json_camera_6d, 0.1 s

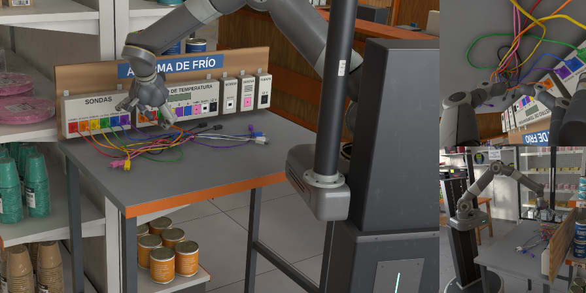R -190 -76 1793, 7 65 76, -79 -43 44, 22, tips 0 -24 157, 30 125 157, 0 22 160, -30 123 158. Camera 687, 4 -93 -36
{"arm": {"position": [-0.190, -0.076, 1.793], "rotation": [-0.611, 0.631, -0.478, -0.788, -0.429, 0.442], "gripper": 0.022, "thumb": [0.000, -0.024, 0.157], "index": [0.030, 0.125, 0.157], "middle": [0.000, 0.022, 0.160], "ring": [-0.030, 0.123, 0.158]}}

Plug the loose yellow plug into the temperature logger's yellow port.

{"arm": {"position": [-0.205, -0.064, 1.767], "rotation": [-0.781, 0.548, -0.300, -0.577, -0.449, 0.682], "gripper": 0.022, "thumb": [0.000, -0.024, 0.157], "index": [0.030, 0.125, 0.157], "middle": [0.000, 0.022, 0.160], "ring": [-0.030, 0.126, 0.155]}}
